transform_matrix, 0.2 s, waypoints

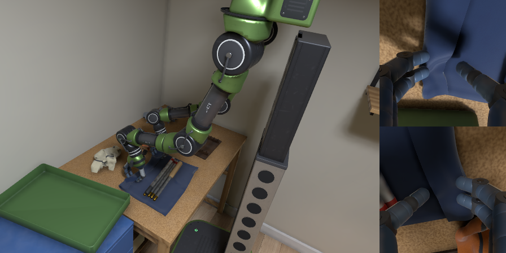R 441 -60 39, 13 -2 -99, 98 -13 13, 33, tips 0 -26 145, 12 24 146, -12 25 146. L 463 153 38, 13 -2 -99, -98 13 -13, 33, tips 0 26 145, 12 -25 147, -12 -24 147. Base. Camera -36 956 939, 25 -81 -52, -92 -37 13
right matrix: 0.133 0.983 0.127 0.441 0.991 -0.132 -0.016 -0.060 0.001 0.128 -0.992 0.039; gripper: 0.033; thumb: 0.000 -0.026 0.145; index: 0.012 0.024 0.146; middle: -0.012 0.025 0.146
left matrix: -0.135 -0.983 0.127 0.463 -0.991 0.133 -0.019 0.153 0.002 -0.129 -0.992 0.038; gripper: 0.033; thumb: 0.000 0.026 0.145; index: 0.012 -0.025 0.147; middle: -0.012 -0.024 0.147
base: 0.000 0.000 0.000

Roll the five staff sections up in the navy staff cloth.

right matrix: 0.133 0.988 0.081 0.443 0.991 -0.133 -0.014 -0.060 -0.003 0.082 -0.997 0.025; gripper: 0.034; index: 0.012 0.025 0.147; middle: -0.012 0.026 0.146
left matrix: -0.135 -0.987 0.088 0.463 -0.991 0.134 -0.012 0.153 0.000 -0.089 -0.996 0.024; index: 0.012 -0.025 0.146; middle: -0.012 -0.024 0.146
